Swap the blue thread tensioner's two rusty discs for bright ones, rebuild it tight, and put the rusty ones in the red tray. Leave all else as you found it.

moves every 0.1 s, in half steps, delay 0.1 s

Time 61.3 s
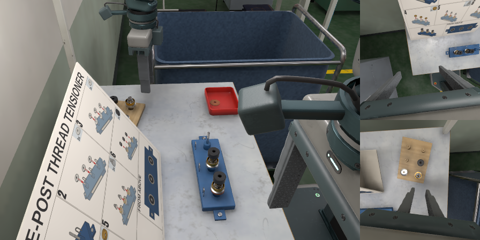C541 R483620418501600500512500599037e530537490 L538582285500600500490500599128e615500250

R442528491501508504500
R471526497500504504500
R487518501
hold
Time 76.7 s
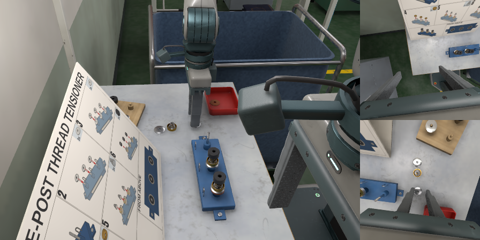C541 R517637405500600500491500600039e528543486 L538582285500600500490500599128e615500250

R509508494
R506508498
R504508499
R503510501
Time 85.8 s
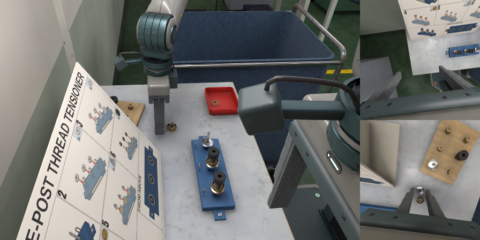C541 R494638397500600500491500600039e525546473 L538582285500600500490500599128e615500250

R501510504
R501510502
R503510501
R503508501
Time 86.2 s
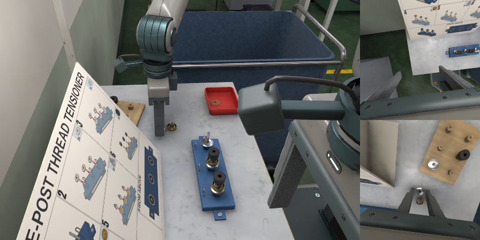C541 R494639398500600500491500600039e525547474 L538582285500600500490500599128e615500250

hold
hold
hold
hold
R501500502498500501461
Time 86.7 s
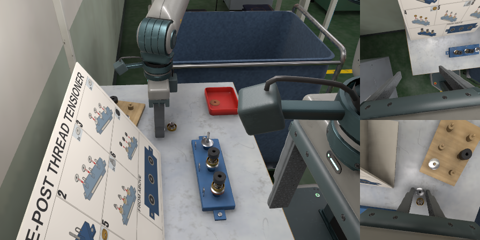C541 R494640398500600500491500600039e524547473 L538582285500600500490500599128e615500250

hold
hold
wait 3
R503490503
R503478503
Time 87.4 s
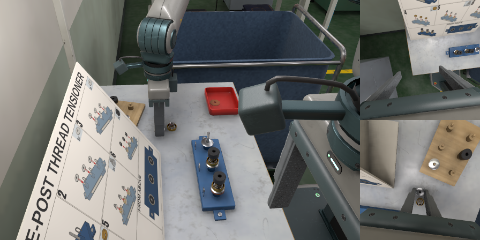C541 R494640398500600499491501600028e524548474 L538582285500600500490500599128e615500250

R501460502
R504442500
R514420492
R530402484
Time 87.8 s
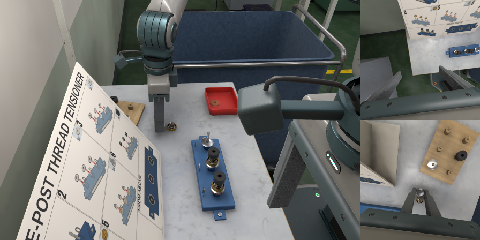C541 R494636398500600499491501600028e525545474 L538582285500600500490500599128e615500250

R555402470
R581414455e507438469
R600436443502500499500e505448457
R609458437e503458447
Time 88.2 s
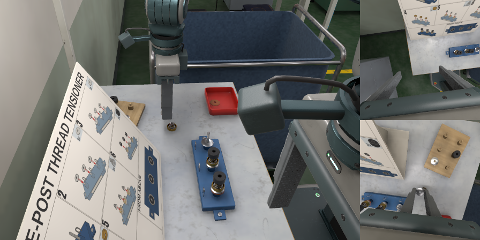C541 R501621393499600499491501600028e526536474 L538582285500600500490500599128e615500250

R605478439
R596496444
R579510456
R560522467
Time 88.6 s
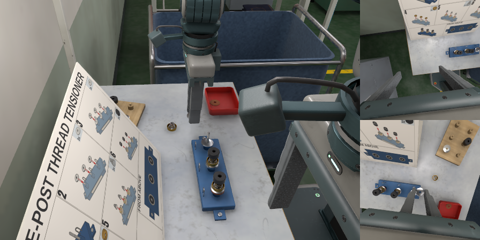C541 R517616383499600500491500600028e526530465 L538582285500600500490500599128e615500250

R538526481
R519524493
R508516499
hold
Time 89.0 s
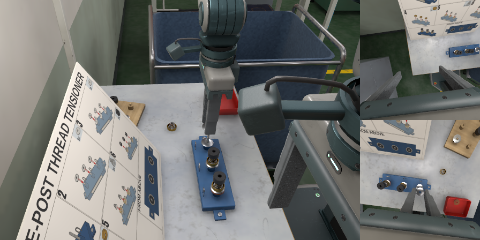C541 R524620378500600500492500600028e526531461 L538582285500600500490500599128e615500250

R503502501
hold
hold
R503500501
R503504501
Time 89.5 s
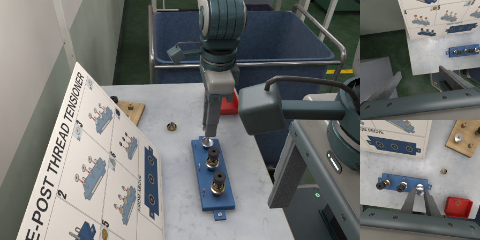C541 R524621378500600500491500600028e526532461 L538582285500600500490500599128e615500250

R503508501
R501512502
R501512502
R501512502
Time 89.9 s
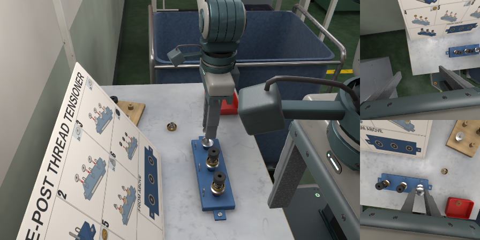C541 R524623378500600500491500600028e525533460 L538582285500600500490500599128e615500250

R501512502
R501512504
R501512504
R503512503
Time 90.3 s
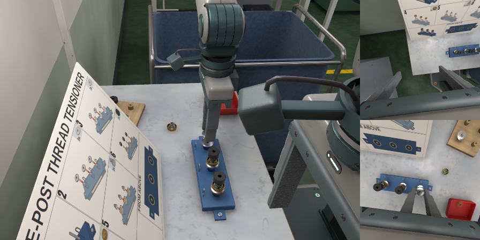C541 R524625378500600500491500600028e525534460 L538582285500600500490500599128e615500250

R503512503
R503514501
R501514502
R501512502
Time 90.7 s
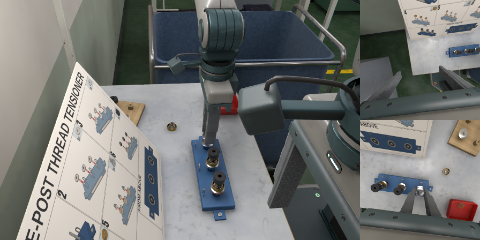C541 R525627378500600500491500600028e525536460 L538582285500600500490500599128e615500250

R501512502
R503512501
R503512501
R503512501
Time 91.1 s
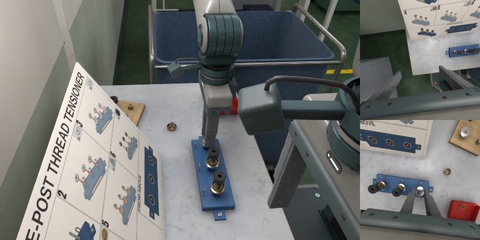C541 R524630378500600500491500600028e524537460 L538582285500600500490500599128e615500250

hold
R501506504
hold
hold
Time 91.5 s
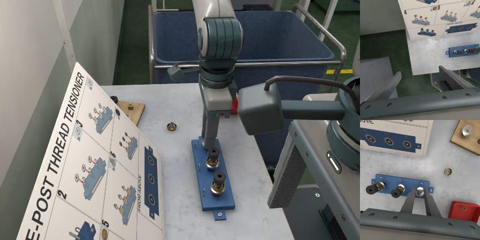C541 R524631378500600500491500600028e524539459 L538582285500600500490500599128e615500250

hold
hold
R503498501500500500510
hold
hold
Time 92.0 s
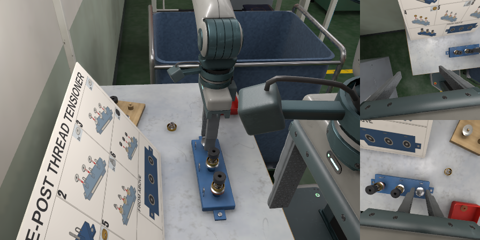C541 R524631378500600500491500600038e524539460 L538582285500600500490500599128e615500250

R501498502
R501490502
R501476502
R501452502e506468504
R503428501e509454507
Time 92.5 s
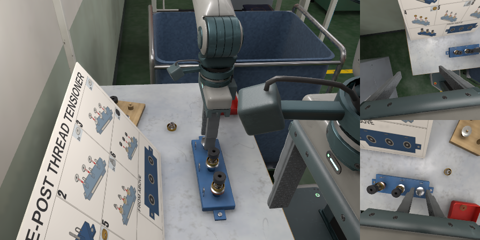C541 R524630378500600500491500600038e524538460 L538582285500600500490500599128e615500250

R489416515e512450519
R464424540
R435450564
R419480582
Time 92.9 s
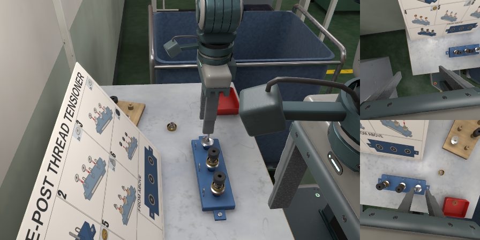C541 R521618381500600500491500600038e526531463 L539582285500600500490500599128e615500250

R412512587
R416540585
R429564571e497548546
R448582553e495552530
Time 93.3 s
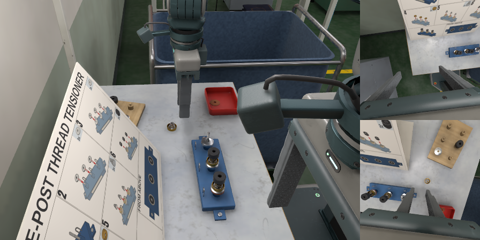C541 R508620394501600500491500600038e527533474 L538582285500600500490500599128e615500250

R468584534e494548511
R486572519
R495554509
R500536504
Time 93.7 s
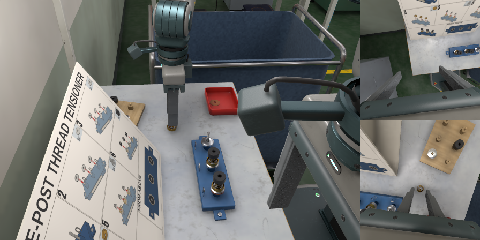C541 R502633400501600500491500600038e526541478 L538582285500600500490500599128e615500250

R501522502
R503512501
hold
hold
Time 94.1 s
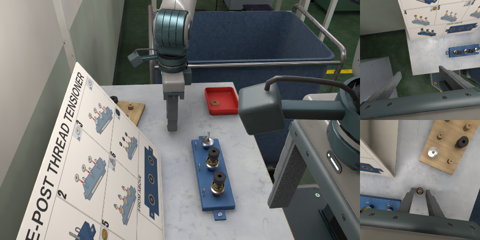C541 R502637400500600500491500600038e526544478 L538582285500600500490500599128e615500250

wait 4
R501500502
R501504502
R501510502
R501512504
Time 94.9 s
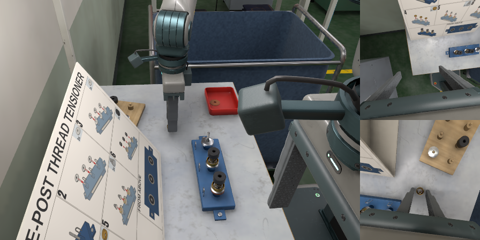C541 R502637400500600500491500600038e526544478 L538582285500600500490500599128e615500250

R503512503
R503512501
R503510501
hold
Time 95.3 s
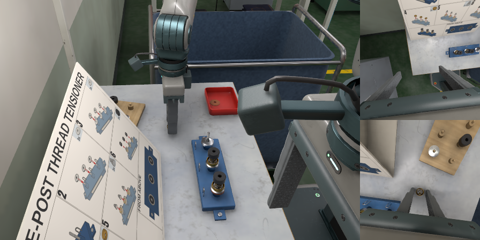C541 R502639400500600500491500600038e525545478 L538582285500600500490500599128e615500250

hold
hold
hold
R501498502498500501461
hold
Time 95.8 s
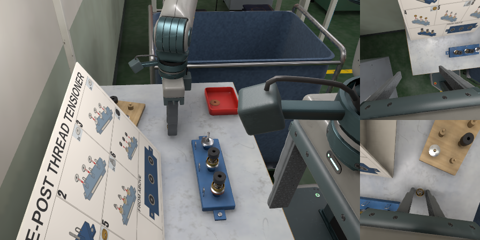C541 R502640400500600500491500600038e525546477 L538582285500600500490500599128e615500250

hold
hold
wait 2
R503488503
R503478503
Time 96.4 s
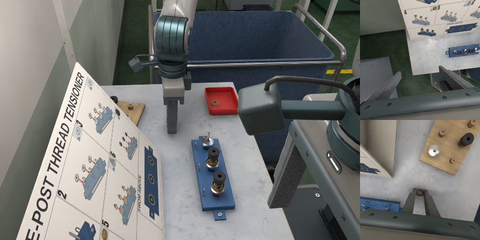C541 R502640400500600499491501600025e525546478 L538582285500600500490500599128e615500250

R503460501
R503446501
R509424494
R520408486
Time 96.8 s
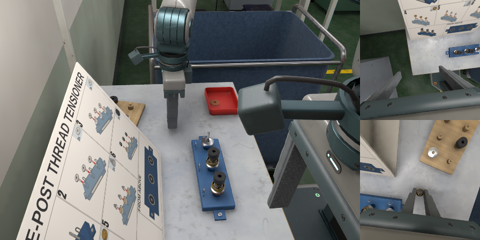C541 R502634400500600499491501600025e526543478 L538582285500600500490500599128e615500250

R539404467
R558414451e504444462
R573434434e501450444
R581456427
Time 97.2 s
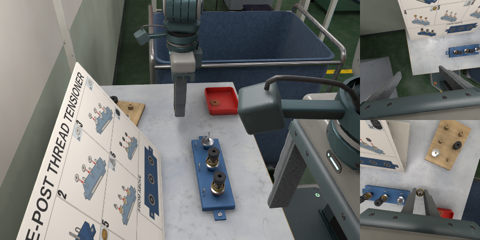C541 R508620394499600499491501600025e527535477 L538582285500600500490500599128e615500250

R581478429
R574494436
R559510448
R545522463
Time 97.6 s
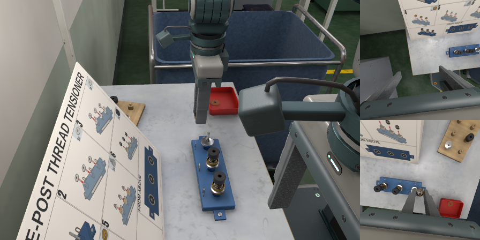C541 R520617382499600500492500600025e527530466 L538582285500600500490500599128e615500250

R528526478
R515524490
R506516498
hold
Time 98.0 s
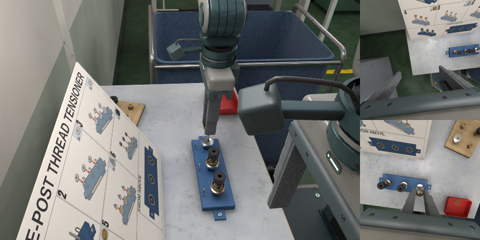C541 R524621378500600500491500600025e526532461 L538582285500600500490500599128e615500250

hold
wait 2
R503500501
R503504501
R503508501
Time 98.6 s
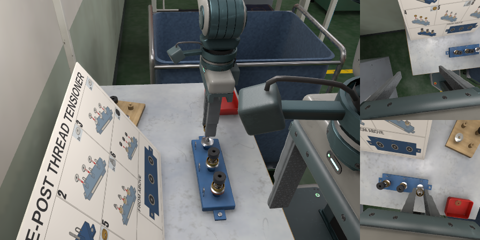C541 R524621378500600499491501600025e525532461 L538582285500600500490500599128e615500250

R501510504
R501512504
R501512504
R501512502
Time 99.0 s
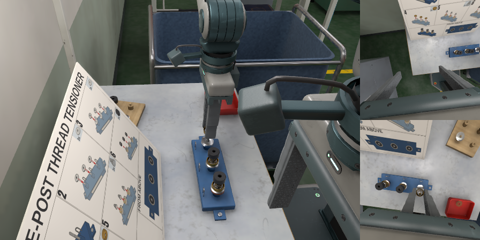C541 R524623378500600499491501600025e525534461 L538582285500600500490500599128e615500250

R503512501
R503512501
R503512503
R501512504
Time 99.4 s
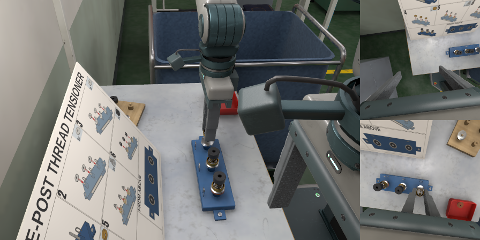C541 R524625378500600499491501600025e525535460 L538582285500600500490500599128e615500250

R501512504
R501514502
R501512502
R503512501
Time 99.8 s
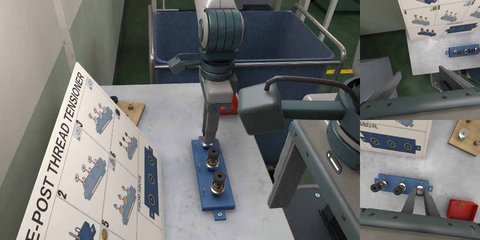C541 R524628378500600499491501600025e525536460 L538582285500600500490500599128e615500250

R503512501
R503510501
hold
hold
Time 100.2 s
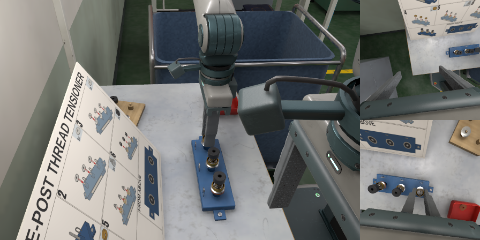C541 R524630378500600499491500600025e524538460 L538582285500600500490500599128e615500250

hold
hold
R501498502500500500514
hold
